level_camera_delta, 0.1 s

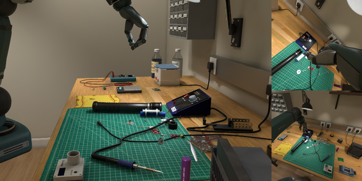R -10 83 936, -17 99 -2, 98 17 9, 0, tips 60 50 112, 21 47 121, 6 38 108. Camera 359, 0 25 97, 100 0 0

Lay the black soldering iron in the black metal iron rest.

R479527436499514508500i500500500m500500500
